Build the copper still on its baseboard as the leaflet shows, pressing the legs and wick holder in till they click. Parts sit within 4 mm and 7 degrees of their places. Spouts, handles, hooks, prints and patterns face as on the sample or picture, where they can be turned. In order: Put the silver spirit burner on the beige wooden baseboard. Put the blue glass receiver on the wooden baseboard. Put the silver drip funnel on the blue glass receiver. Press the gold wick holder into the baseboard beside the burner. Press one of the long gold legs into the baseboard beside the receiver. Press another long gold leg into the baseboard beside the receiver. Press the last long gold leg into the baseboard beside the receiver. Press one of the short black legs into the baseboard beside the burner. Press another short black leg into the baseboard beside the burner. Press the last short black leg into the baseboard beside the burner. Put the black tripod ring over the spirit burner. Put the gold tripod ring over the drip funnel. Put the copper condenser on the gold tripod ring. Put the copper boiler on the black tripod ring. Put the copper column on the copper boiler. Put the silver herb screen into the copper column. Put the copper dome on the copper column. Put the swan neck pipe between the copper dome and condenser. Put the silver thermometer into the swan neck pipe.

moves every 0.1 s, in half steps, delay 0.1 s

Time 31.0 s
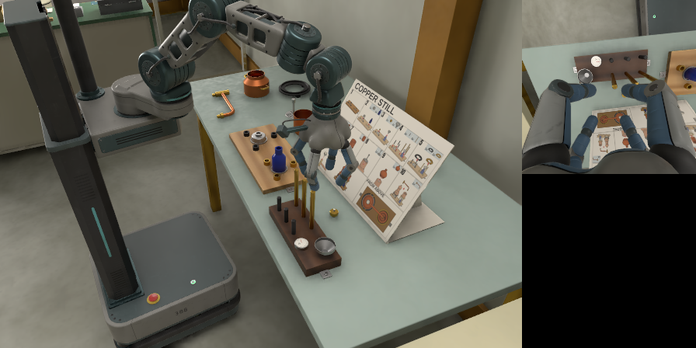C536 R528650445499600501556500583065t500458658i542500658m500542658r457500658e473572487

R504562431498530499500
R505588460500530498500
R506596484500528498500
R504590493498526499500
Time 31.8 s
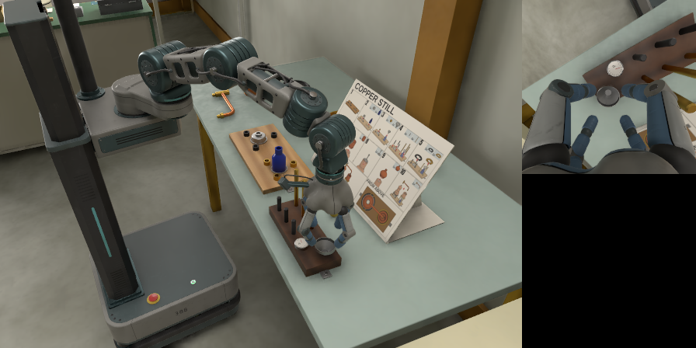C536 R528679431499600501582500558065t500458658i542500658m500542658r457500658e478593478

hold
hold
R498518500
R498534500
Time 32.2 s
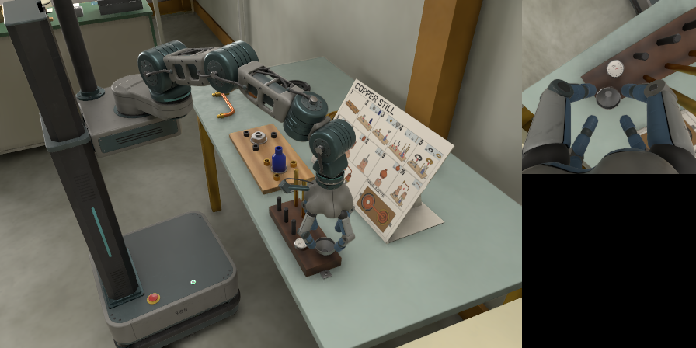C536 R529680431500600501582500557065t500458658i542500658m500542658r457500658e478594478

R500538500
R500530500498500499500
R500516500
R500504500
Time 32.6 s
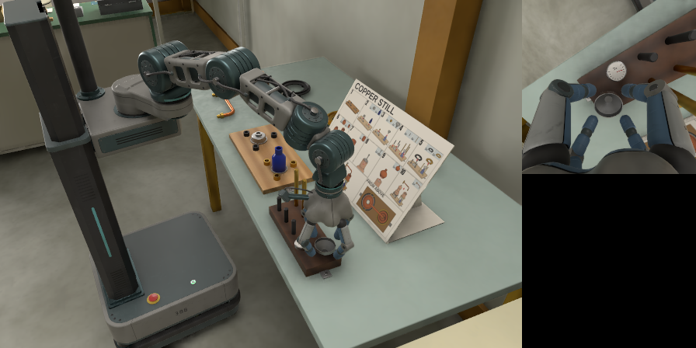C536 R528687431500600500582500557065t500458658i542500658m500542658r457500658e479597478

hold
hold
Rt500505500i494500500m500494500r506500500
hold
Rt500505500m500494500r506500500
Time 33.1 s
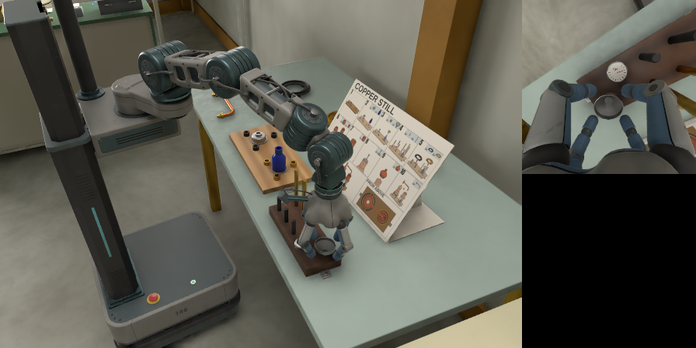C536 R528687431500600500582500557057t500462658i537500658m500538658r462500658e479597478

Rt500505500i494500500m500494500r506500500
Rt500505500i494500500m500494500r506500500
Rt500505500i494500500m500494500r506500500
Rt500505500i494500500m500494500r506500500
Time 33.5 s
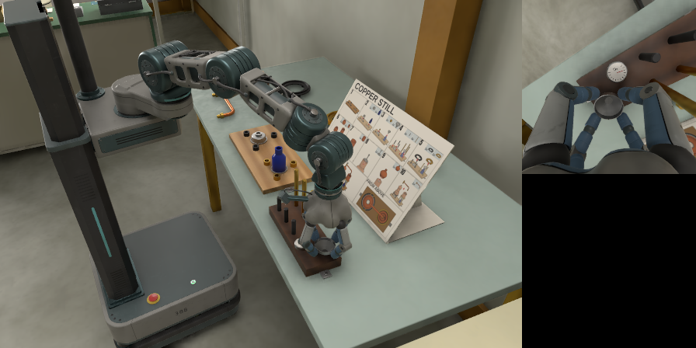C536 R528687431500600500582500557047t500467658i533500658m500533658r467500658e479597478

Rt500501499i498500499m500498499r502500499
Rt500507497i489500495m500489495r511500495
Rt500512495i480500491m500480491r520500491
Rt500517493i474500488m500474488r526500488
Rt500516494
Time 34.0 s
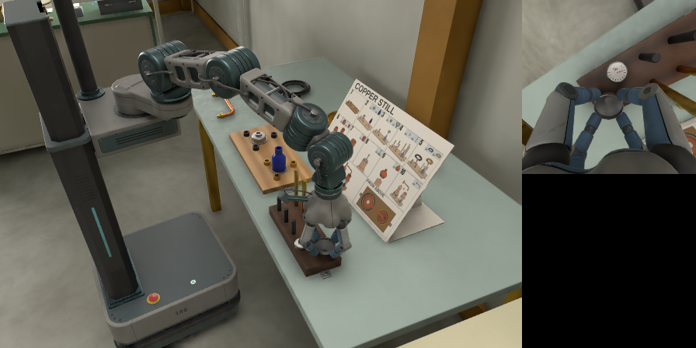C536 R528687431500600500582500557043t500469657i531500657m500531657r469500657e479597478

hold
Rt500515494
hold
R500494500
R500468500
R498434500
R497406503
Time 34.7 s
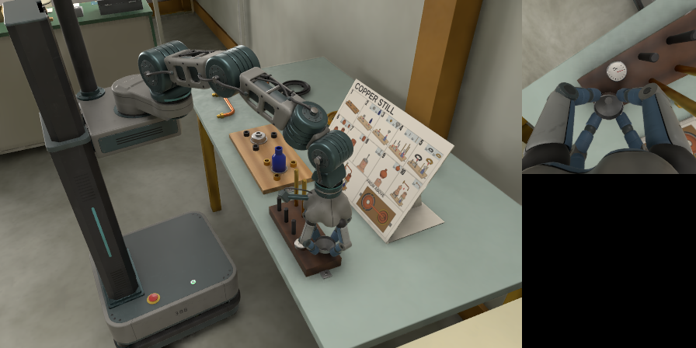C536 R528683431501600500582500557043t500469657i531500657m500531657r469500657e478592478

R497392505
R496386507
R495388514
R495400538
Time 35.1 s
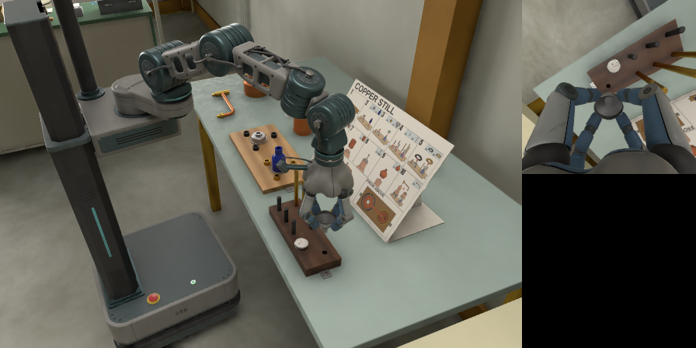C536 R527660432501600499582500557043t500469657i531500657m500531657r469500657e475580482

R497416564
R499446591
R499478605e483434566
R499502614e485444565
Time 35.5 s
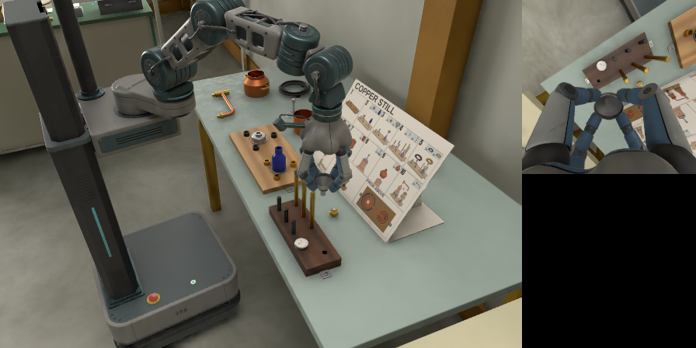C536 R527645447501600499582500557043t500469657i531500657m500531657r469500657e471564495

R496512612
R493518615
R486520612
R477520610
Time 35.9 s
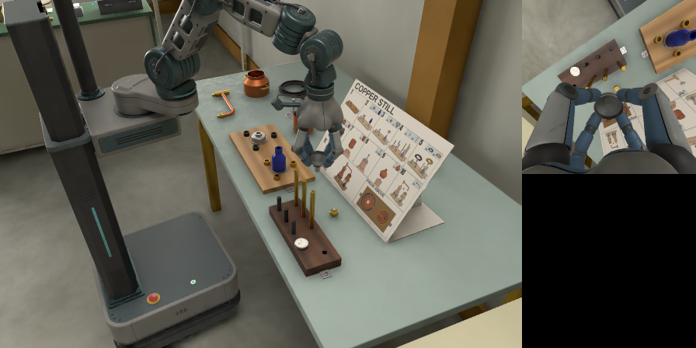C536 R526648472501600499582500557043t500469657i531500657m500531657r469500657e468555509

R471520608
R462520606
R455520604
R448520601
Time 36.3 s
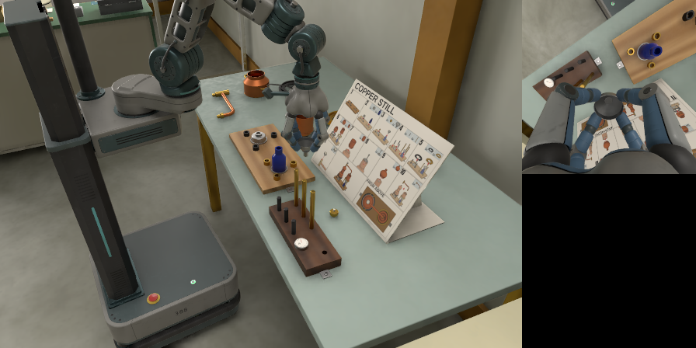C536 R519652494501600499582500557043t500469657i531500657m500531657r469500657e461549522

R446520598
R448522591
R452524582
R465532560
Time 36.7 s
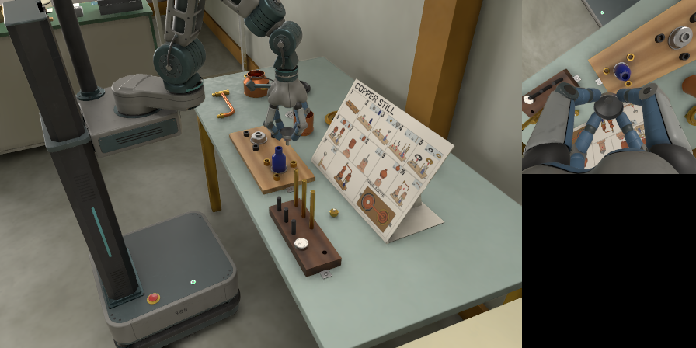C536 R508657515501600499582500557043t500469657i531500657m500531657r469500657e454545532

R480536536
R493526514
hold
hold
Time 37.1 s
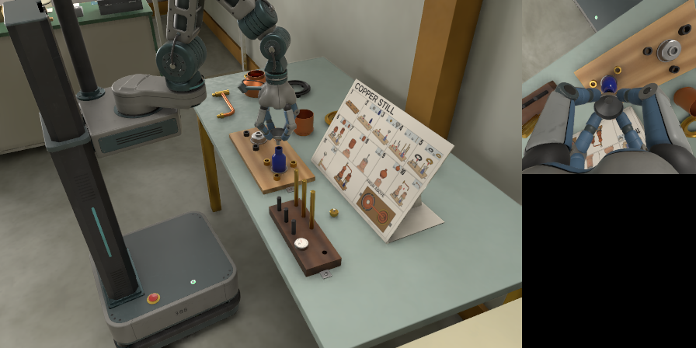C536 R504663521500600500582500557043t500469657i531500657m500531657r469500657e455545534

R500498500
R500500500
R500510500
R502518500
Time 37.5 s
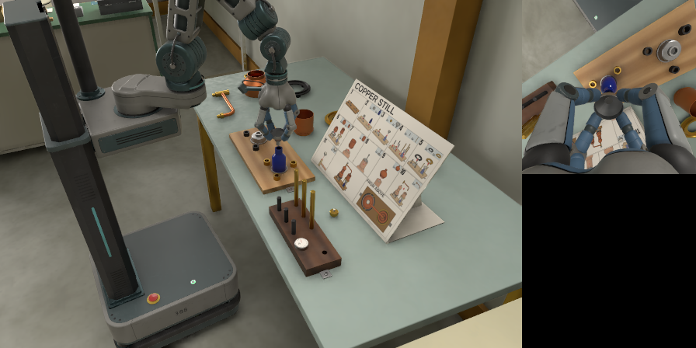C536 R504663521501600500582500557043t500469657i531500657m500531657r469500657e456546534

R502518500
R502516500
R500514500
R500514500
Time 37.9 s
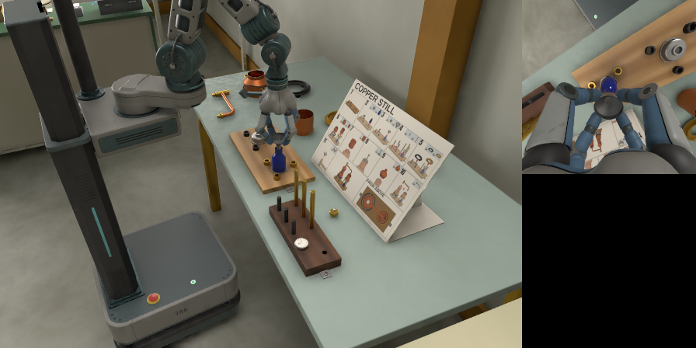C536 R504667521500600500582500557043t500469657i531500657m500531657r469500657e459547533

R500514500
R498512500
R498508500
hold
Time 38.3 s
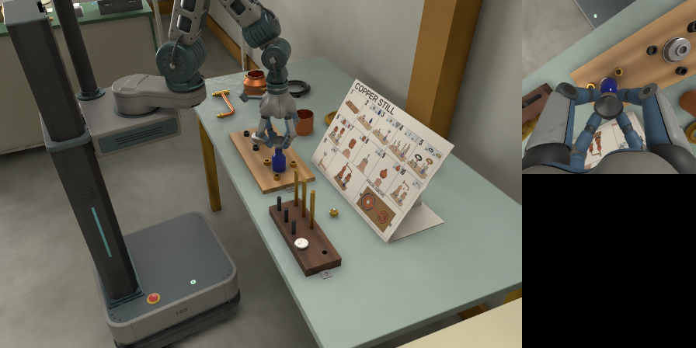C536 R504670521500600500582500557043t500469657i531500657m500531657r469500657e461547532

R500500500
hold
Rt500511496i481500492m500481492r519500492
Rt500504499i493500498m500493498r507500498
Rt500499500i501500500m500501500r499500500
Rt500497500i503500500m500503500r497500500
Rt500495500i505500500m500505500r495500500
Rt500490500i510500500m500510500r491500500
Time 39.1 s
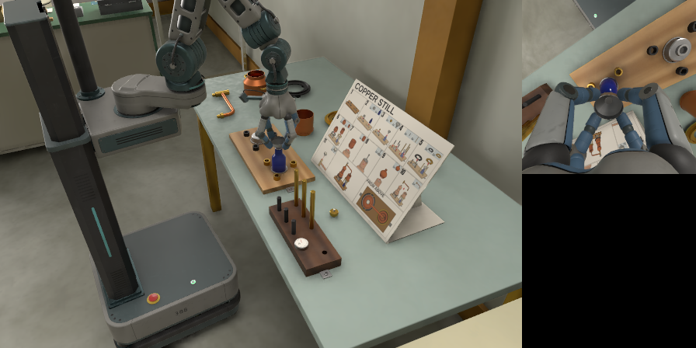C536 R504670521500600500582500557048t500466657i533500658m500533658r466500657e461547532

Rt500492500
Rt500496500i506500500m500506500r495500500
hold
hold
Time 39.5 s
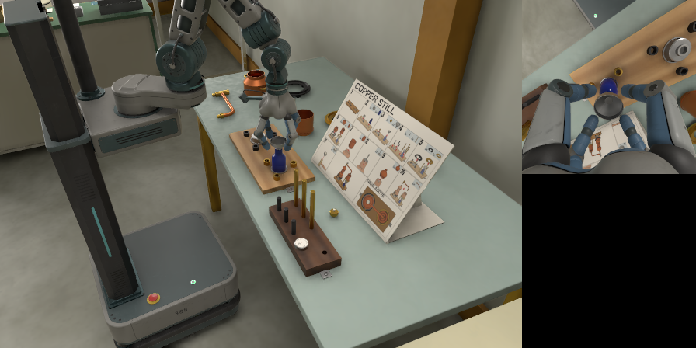C536 R504670521500600500582500557064t500459657i542500658m500542658r459500658e461547532

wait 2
R507472496500502500500t500511501i488500500m500487500r512500500
R519448487500504500500
R550458467500514500500t500511500i488500500r511500500
R580486448500524502500t500505499i492500498m500492498r508500498
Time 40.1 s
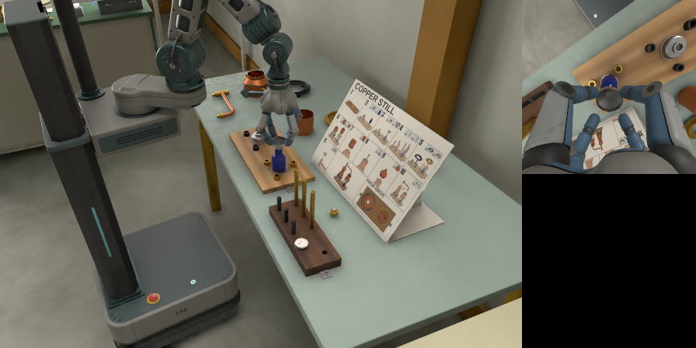C536 R507663520501600500583500555045t500468658i533500658m500532658r468500658e459547532

R594504436500528502500t500502500i497500500m500498500r502500500
R590508431500530500500t500501500r501500500
R578508421500530498500
R567510412500530498500
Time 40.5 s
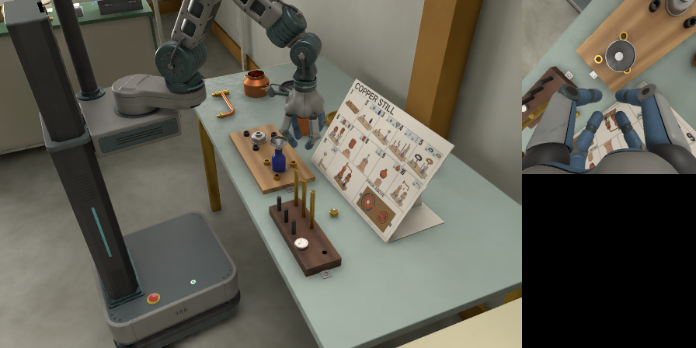C536 R526663506499600500593501536039t500471658i528500657m500529658r471500657e474555523

R554510400500530498500
R540512395500528498500
R531526398500528498500
R524546406500530498500
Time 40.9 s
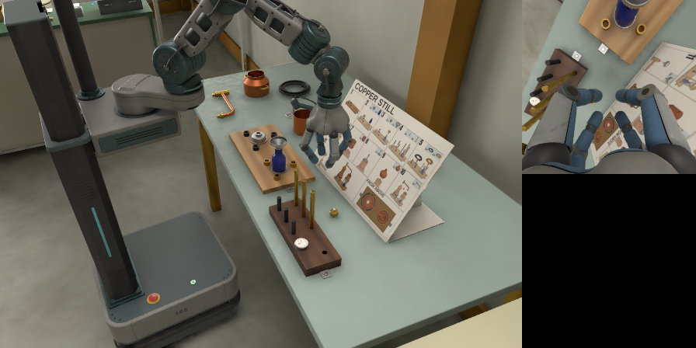C536 R537666485499600501599501516039t500471658i529500658m500529658r471500657e482566511

R516566430498528499500
R510580456498524499500
R505576480500520498500
R504560493500514498500
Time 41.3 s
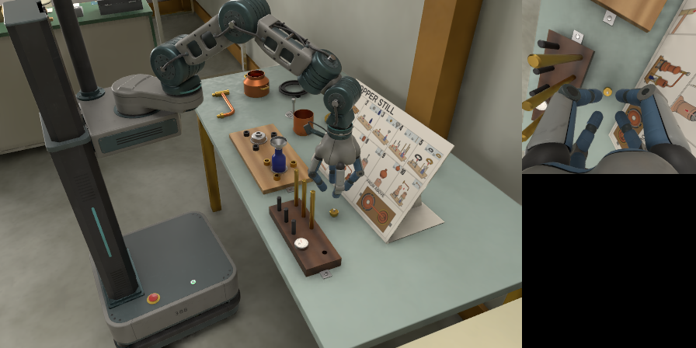C536 R540680471499600501600501496039t500471658i529500658m500529658r471500657e488579502

R502532500498508499500
R500510502
hold
R500500500
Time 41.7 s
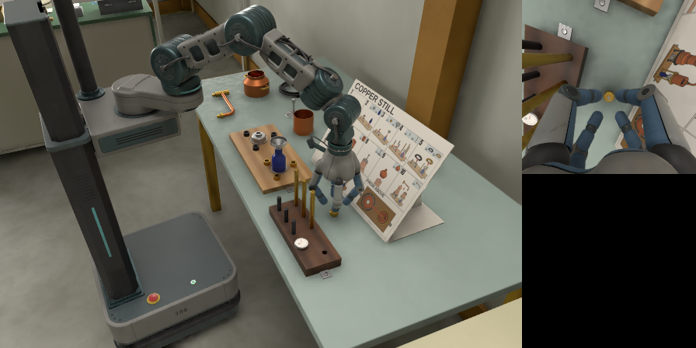C536 R540686471500600500600500491039t500471658i529500658m500529658r471500657e489581502

R500504502
R500524502
R500544500
R500550500
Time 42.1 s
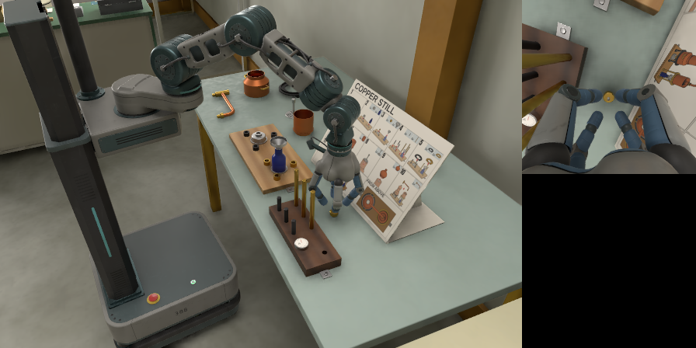C536 R540690471500600500600500491039t500471658i529500658m500529658r471500657e490584501

R500540500
R500522500
R500506500
hold
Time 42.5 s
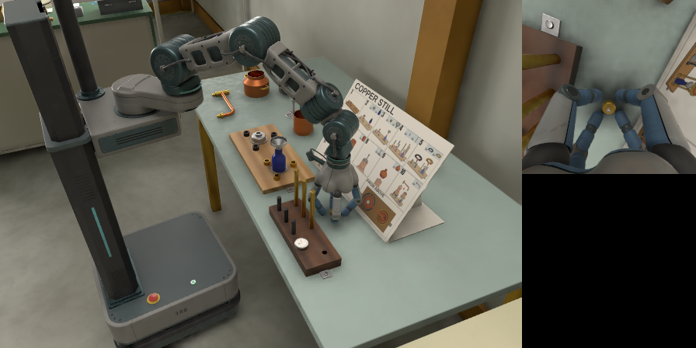C536 R540697471500600500600500491039t500471658i529500658m500529658r471500657e491588500

hold
Rt500505500i494500500m500494500r505500500
hold
Rt500505500m500494500r505500500
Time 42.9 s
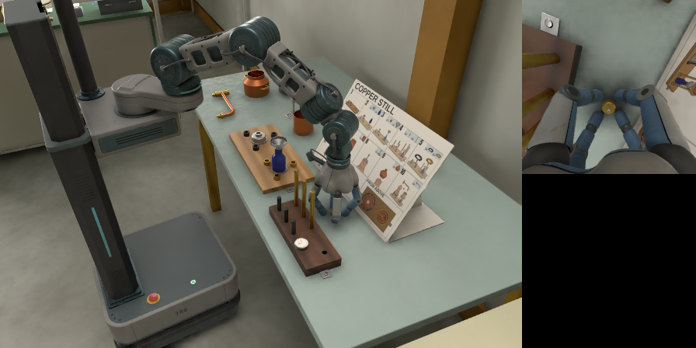C536 R540697471500600500600500491032t500475658i525500658m500525658r474500657e491588501

Rt500505500i494500500m500494500r505500500
Rt500505500i494500500m500494500r505500500
Rt500505500i494500500m500494500r505500500
Rt500505500i494500500m500494500r505500500
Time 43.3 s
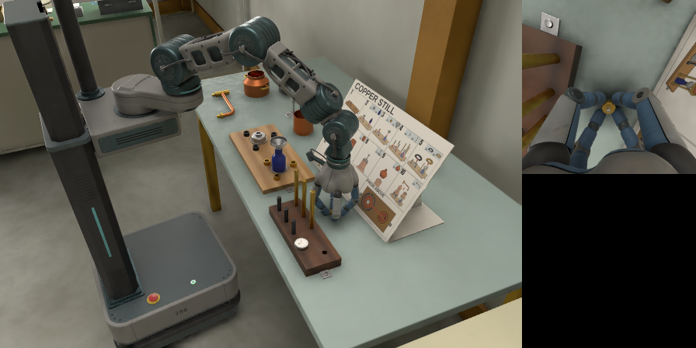C536 R540697471500600500600500491021t500480658i519500658m500520658r479500658e491588501

Rt500505498i492500497m500492497r507500497
Rt500515491i477500486m500476486r522500487
Rt500524484i464500474m500463473r536500475
Rt500527482i461500469m500460468r539500471
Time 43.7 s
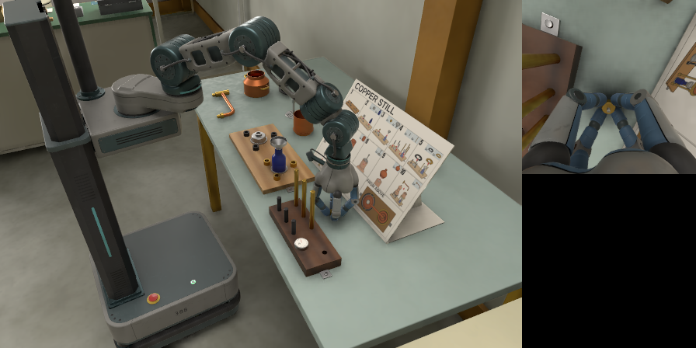C536 R540697471500600500600500491017t500482657i517500657m500518658r481500657e491588501

Rt500525484m500461470r538500472
Ri462500471
Rm500461470
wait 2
Re495498487
hold
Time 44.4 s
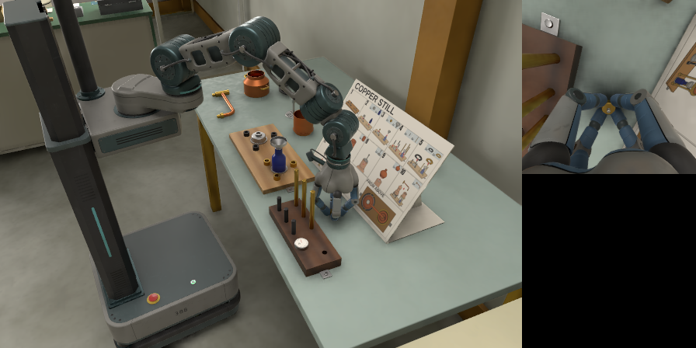C536 R540697471500600500600500491016t500482656i516500657m500517658r482500657e491587500

Re489498482
Re487502479
hold
Re484508483
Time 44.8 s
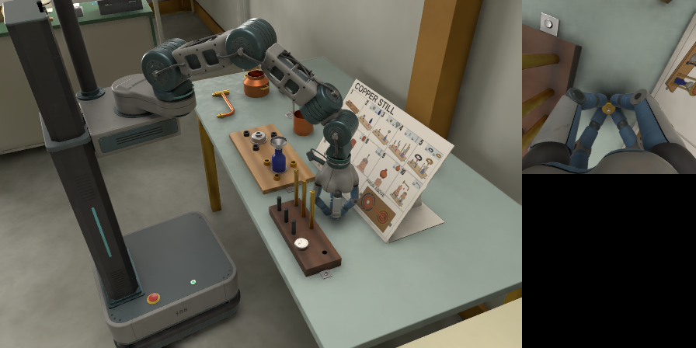C536 R540697471500600500600500491016t500482656i516500657m500517658r482500657e489588496

Re481514482
Re478514485
Re480518486
R501484506
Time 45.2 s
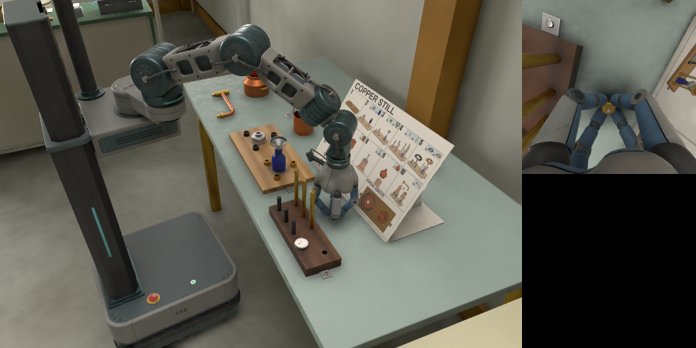C536 R540697471500600499600500491016t500482656i516500657m500517658r482500657e485591493

R498454511
R498436535
R494436569
R492448595e485446547
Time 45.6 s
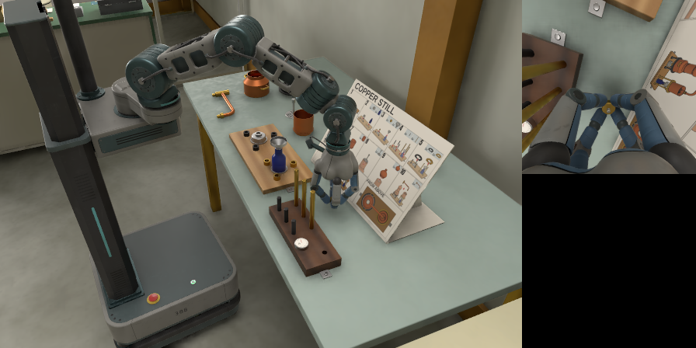C536 R539686479500600500600500491016t500482656i516500657m500517658r482500657e481581497

R493462607e488456552
R492472609e488462554
R492476611
R486476612
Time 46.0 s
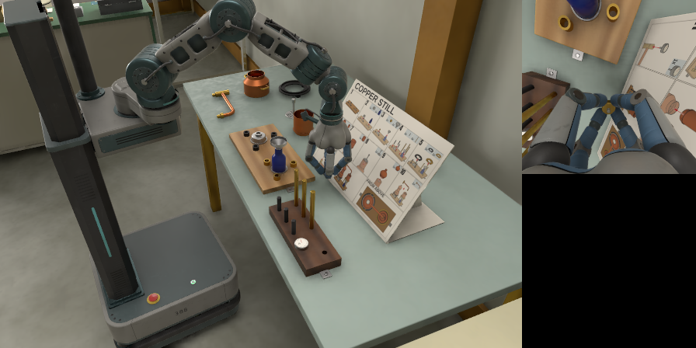C536 R538679502500600499600500491016t500482656i516500657m500517658r482500657e479572509

R479476610t500524485m500461469
R470476606
R459476603
R448476599
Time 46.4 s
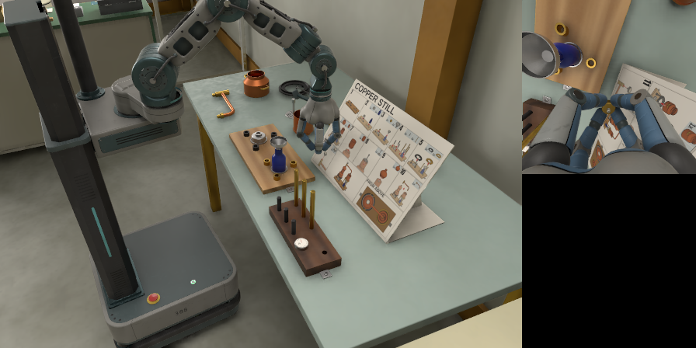C536 R531674525500600499600500491016t500482656i516500657m500517658r482500657e474564521

R440474593e455466536
R430474585
R422476577
R417480574
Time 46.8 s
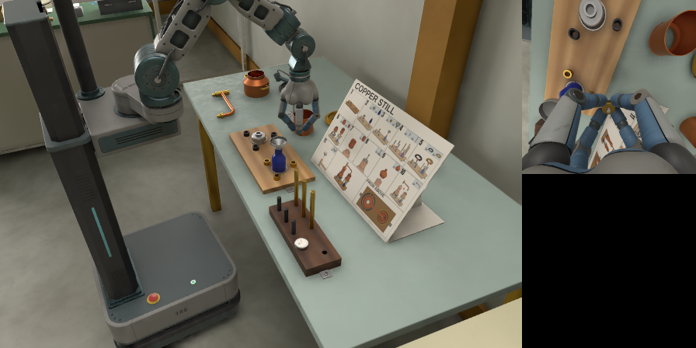C536 R517668543501600499600499491016t500482656i516500657m500517658r482500657e464556528

R412482571
R409492567
R411506565
R422530558
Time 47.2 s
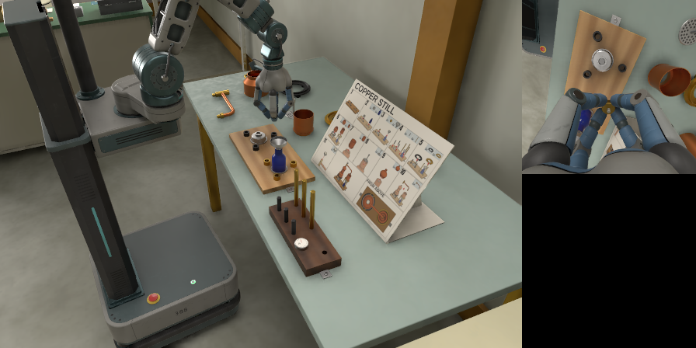C536 R498667558501600499600499491016t500482656i516500657m500517658r482500657e453551533

R439556546
R460568528e521528536
R481564513
R495544503
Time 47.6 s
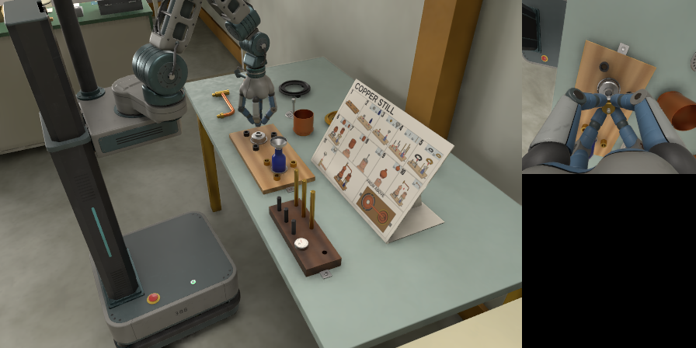C536 R488680564500600499600500491016t500482656i516500657m500517658r482500657e456555540

R500522500
hold
Rt500524486
R500498500m499460468
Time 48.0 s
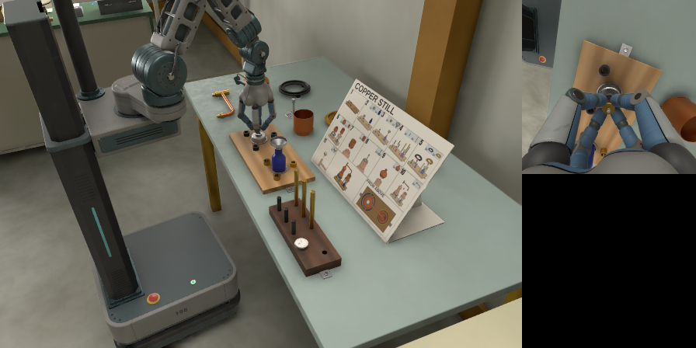C536 R488682565500600500600500491016t500482656i516500657m500517658r482500657e458556541

hold
R500500500
R500512502
R502522501
R502526501
